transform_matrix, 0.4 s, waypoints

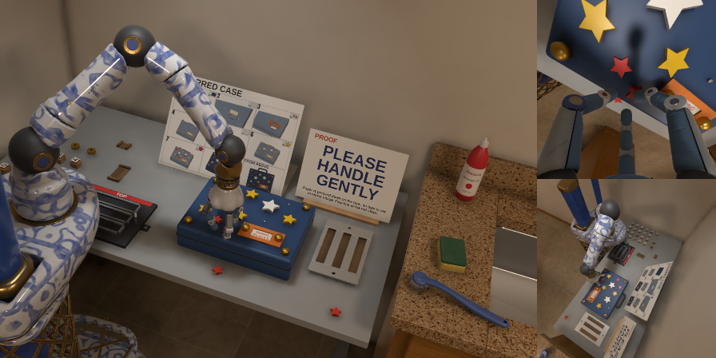R 199 -429 107, -4 1 -100, 1 -100 -1, 29, tips 0 -24 147, 17 9 143, -21 12 147. Base. Camera -900 -744 1215, 76 15 -63, 26 -96 9
matrix: 0.999 0.013 -0.039 0.199 0.013 -1.000 0.009 -0.429 -0.039 -0.009 -0.999 0.107; gripper: 0.029; thumb: 0.000 -0.024 0.147; index: 0.017 0.009 0.143; middle: -0.021 0.012 0.147
base: 0.000 0.000 0.000

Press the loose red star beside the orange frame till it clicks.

matrix: 0.997 0.055 -0.051 0.195 0.056 -0.998 0.018 -0.429 -0.049 -0.021 -0.999 0.118; gripper: 0.044; thumb: 0.000 -0.027 0.147; index: 0.030 0.018 0.150; middle: -0.024 0.013 0.147
